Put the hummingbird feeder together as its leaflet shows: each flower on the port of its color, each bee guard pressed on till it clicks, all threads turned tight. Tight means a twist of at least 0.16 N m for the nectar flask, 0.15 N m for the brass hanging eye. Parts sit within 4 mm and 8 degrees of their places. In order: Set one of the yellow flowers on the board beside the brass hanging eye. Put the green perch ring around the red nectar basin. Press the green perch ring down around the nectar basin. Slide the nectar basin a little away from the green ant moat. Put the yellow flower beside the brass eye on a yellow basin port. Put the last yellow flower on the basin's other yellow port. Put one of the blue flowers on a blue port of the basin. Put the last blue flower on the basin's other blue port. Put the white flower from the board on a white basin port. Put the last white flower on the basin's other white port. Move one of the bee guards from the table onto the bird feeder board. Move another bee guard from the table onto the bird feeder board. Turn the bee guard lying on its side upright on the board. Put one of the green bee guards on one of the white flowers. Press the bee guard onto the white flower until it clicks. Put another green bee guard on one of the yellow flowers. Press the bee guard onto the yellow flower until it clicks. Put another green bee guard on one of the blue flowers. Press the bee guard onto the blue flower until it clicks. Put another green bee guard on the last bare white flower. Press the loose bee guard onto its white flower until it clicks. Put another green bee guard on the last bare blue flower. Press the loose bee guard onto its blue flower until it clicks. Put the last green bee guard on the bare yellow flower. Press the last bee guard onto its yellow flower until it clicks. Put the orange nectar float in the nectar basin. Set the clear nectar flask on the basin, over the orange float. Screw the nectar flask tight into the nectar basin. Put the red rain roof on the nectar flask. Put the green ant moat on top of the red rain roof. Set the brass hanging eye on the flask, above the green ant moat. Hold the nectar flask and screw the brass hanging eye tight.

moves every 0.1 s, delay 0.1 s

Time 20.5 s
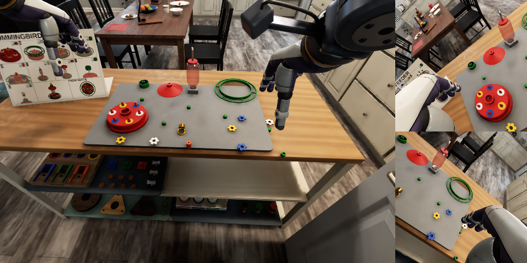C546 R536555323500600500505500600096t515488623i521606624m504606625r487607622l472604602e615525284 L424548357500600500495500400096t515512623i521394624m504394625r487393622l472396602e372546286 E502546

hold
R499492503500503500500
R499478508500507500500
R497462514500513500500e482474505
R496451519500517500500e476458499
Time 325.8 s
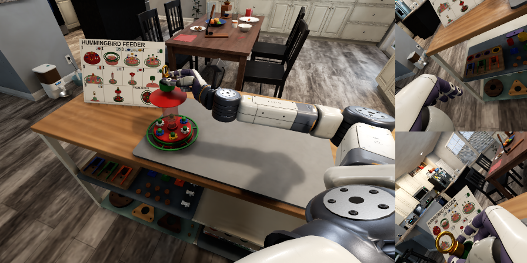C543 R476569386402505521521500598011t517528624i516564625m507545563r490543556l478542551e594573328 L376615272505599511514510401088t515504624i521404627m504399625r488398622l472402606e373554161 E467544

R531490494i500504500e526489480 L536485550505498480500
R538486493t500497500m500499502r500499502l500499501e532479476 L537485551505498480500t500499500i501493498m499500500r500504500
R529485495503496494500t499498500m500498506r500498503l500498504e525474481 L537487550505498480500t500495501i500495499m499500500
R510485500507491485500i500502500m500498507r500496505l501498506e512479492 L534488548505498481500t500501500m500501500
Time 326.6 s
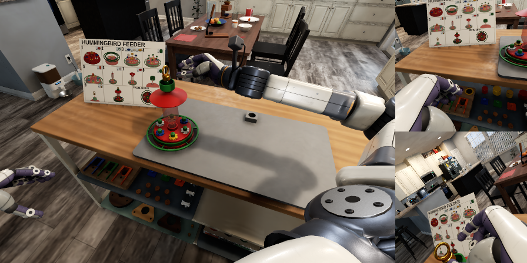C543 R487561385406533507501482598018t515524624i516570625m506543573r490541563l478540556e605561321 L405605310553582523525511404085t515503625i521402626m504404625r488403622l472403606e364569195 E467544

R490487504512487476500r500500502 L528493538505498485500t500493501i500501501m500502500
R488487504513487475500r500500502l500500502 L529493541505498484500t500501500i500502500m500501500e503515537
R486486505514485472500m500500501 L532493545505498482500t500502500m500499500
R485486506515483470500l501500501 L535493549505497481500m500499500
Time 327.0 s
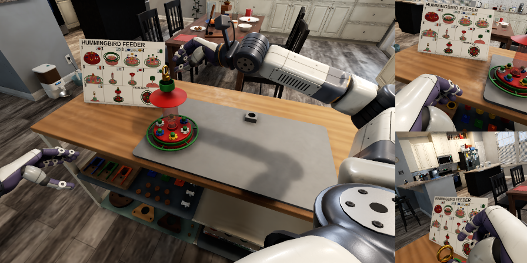C543 R483557386418558501480471593018t515524624i516570625m506543573r490541565l478540558e600560326 L416602323566570528529511405081t515500625i521403626m504405625r488403622l472403606e365574206 E467544

R484486505515482469500l501499501 L538493551505497480500
R483487505516482468500 L539494552505497479500
R482489505516483468500 L538495552505497479500
R480491505516483468500e452478523 L539497552506497479500e529525549
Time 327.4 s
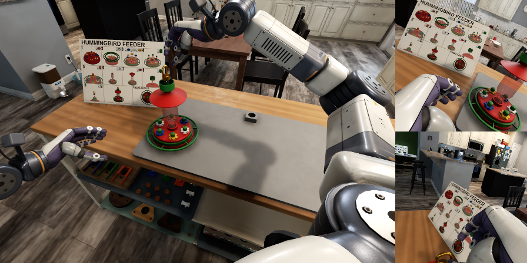C543 R478553388454589500442470576018t515524624i516570625m506543574r490541566l479539560e581556339 L433598346583544534535507407084t515502625i521403626m504404625r488403622l472403606e373586229 E467544

R481495505515484471500 L539498553506497480500
R485499505513486475500 L540499553506497480500
R491502503509491484500 L540502553505497479500
R496501501504496492500 L540503552505497480500
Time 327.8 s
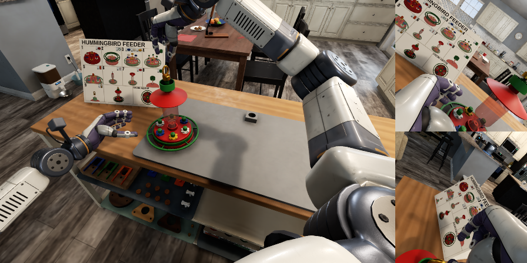C543 R473552391485598509421482559018t515524624i516570625m506543574r490541566l479539560e567548345 L449596366590518539539504408084t515502625i521403626m504404625r488403622l472403606e389596247 E467544

L537506545504497484500
L533505535503498489500
L529504524502498494500
L528502518
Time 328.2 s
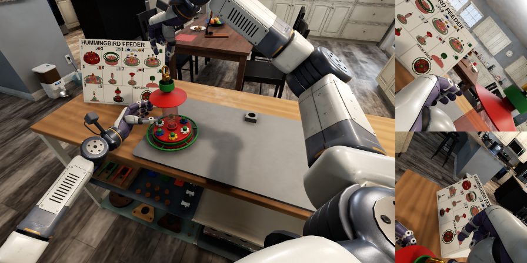C544 R473552391486599510420483558018t515524624i516570625m506543574r490541566l479539560e566548345 L463597380591500541541500409084t515502625i521403626m504404625r488403622l472403606e411606258 E467544

R500500500 L528501514
L527501513e514491516
L519501509
L509500505
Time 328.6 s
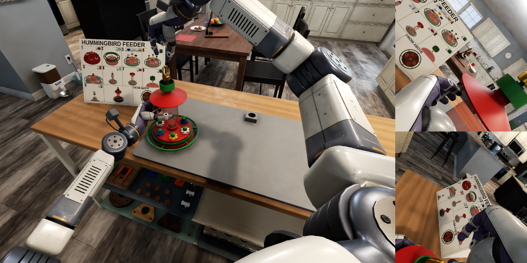C543 R473552391486599510421483558018t515524624i516570625m506543574r490541566l479539560e566548345 L472597385591500542542500409084t515502625i521403626m504404625r488403622l472402606e417605263 E467544

hold
hold
hold
Rt502501500i499502500
Rt523512499i500512501m500501512r500500502
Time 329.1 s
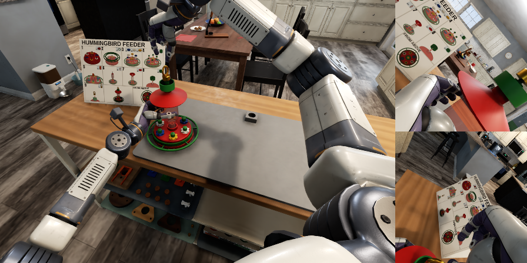C543 R473552391486599510421483558018t515524624i516570625m506543574r490541566l479539560e566548345 L473597386591500542542500409084t515502625i521403626m504404625r488403622l472402606e418604264 E467544

Rt545531488i501540494m498521541r499502525l500498509
Rt549550472i504561480m497571548r495536552l494515536
Rt527560458i510554476m498602519r491589539l484554542
Rt496555458i509533479m500585491r494596509l481577520
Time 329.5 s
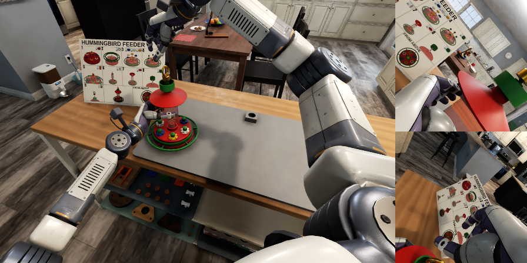C543 R473552391486599510421483558021t559550615i516608621m504563616r489543593l479538573e566548345 L473597386591500542542500409084t515502625i521403626m504404625r488403622l472402606e418604264 E467544

Rt490532474i507513489l484565495
Rt492512489i502503497r501518490l495531486
Rt499496504i496484514m500486509l499508493
Rt495481513i491452527m500440517r501469515l502486508
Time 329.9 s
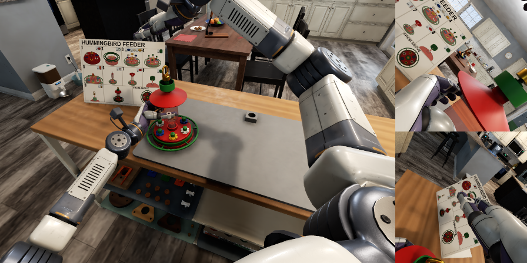C543 R473552391486599510421483558028t560602574i526641600m504648608r483637604l459615593e566548345 L473597386591500542542500409084t515502625i521403626m504404625r488403622l472402606e418604264 E467544

Rt485468514i493420524m501405490r504422503l509451511
Rt472458505i496425510m502416457r506410465l516426485
Rt470461494i500451498m504456452r506438448l515440462
Ri500481496r503479462l511473459
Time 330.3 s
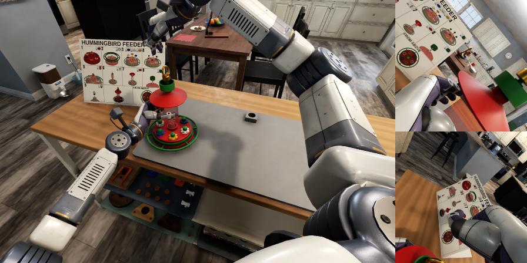C543 R473552391486599510421483558000t544573589i517568629m504554603r487560609l466566602e566548345 L473597386591500542542500409084t515502625i521403626m504404625r488403622l472402606e418604264 E467544

Rt487485495i500495499m500499492l504496478
Rt495496498i500500501m500500497r500500495l501500493
R500502500t498498499i500498500 Lt500496500i500504500m500505500r500504500l500502501
R499506500t498499499
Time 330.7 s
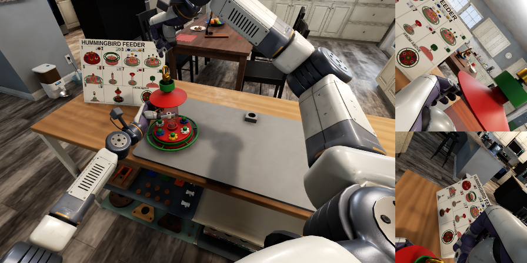C543 R473552391486599510421483558000t523545581i517549625m506544575r490540569l478539560e566548345 L473597386591500542542500409084t515502625i521403626m504404625r488403622l472403606e418604264 E467544

R499510500 L500500499i500504500m500505500r500504500
R500513499 Lt500497500i500504500m500505500r500504500l501504501e496498500
R500513499 Lt500497500i500504500m500505500r500504500l501504502
R500512500 Lt500497500i500504500m500505500r500504500l500502501
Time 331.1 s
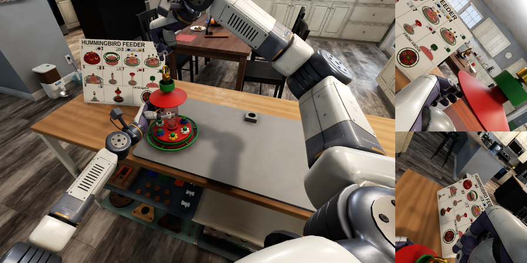C543 R473555390486599510421483558000t521544580i517547624m506544574r490540567l478539560e567550345 L473597385591500542542500409074t515498625i521408626m504410625r488408622l472405607e418604264 E467544

R500512500 Lt500497500i500504500m500505500r500504500l500509501
R500513500 Lt500497500i500504500m500505500r500504500l500508501
R503511499500506500500 Lt500497500i500504500m500505500r500504500
R510507496500522500500 Lt500497500i501504500m500505500r500505500l500505500
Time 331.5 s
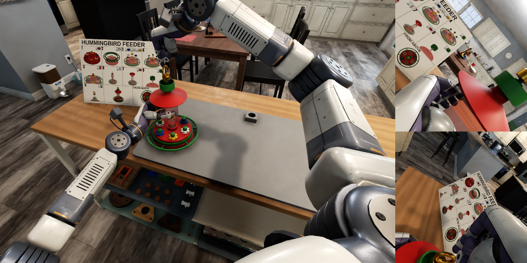C543 R473561390486599510421483558000t521544580i517547624m506544574r490540567l478539560e569552344 L473597385591500542542500409064t515494625i520414626m504417625r488414622l473415609e417604264 E467544

R516503493500538500500 Lt500497500i501504500m500505500r500505500l500506500
R515500489500546500500e496489501 Lt500496500i500504500m499500500r500505500
R509499488500547500500 Li500505500m500499500r500505500l500505500
R503499488500548500500 Lt500501500i500505500r500505500l500505500
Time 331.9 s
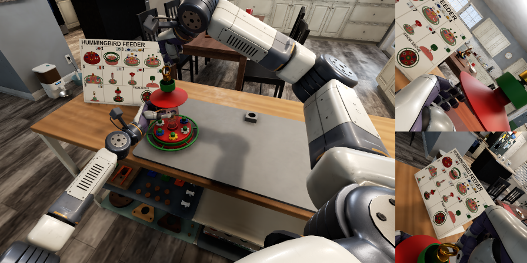C543 R477562388491599514450483585000t521544580i517548625m506544574r490540567l478539560e569550344 L473597385591500542542500409057t515491625i521418626m504420626r488419622l473421609e417604264 E467544

R499499490500533500500 Li500505500r500502500l500506500
R499499495500497499500 Lt500494500i500502500m500502500l500499500
R502501500500462498500i500499500 Lt501483498i500505499m500504499r500501499
R505501503500444499500e546511487 Lt501475497i499508499m500506499r500503499
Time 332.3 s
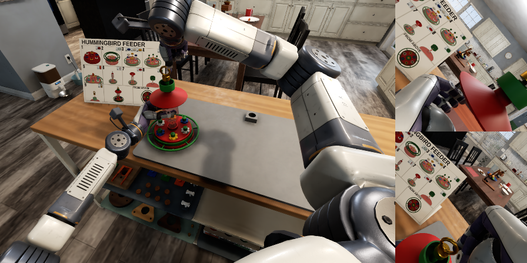C543 R479562385496599517479483596000t521544580i517549625m506544574r490540567l478539560e566549345 L473597385591500542542500409055t515491625i521422626m504420625r488422622l473425609e418604264 E467544

R503500502500441500500i500498499e539510487 Li499510498m500505499l500501500
R500499502500443501500 L499501500t501477497i500514498m500508499
R498499501500445501500 L498502500i500514498e500500500
R497498501500446501500i500499500 L499504500
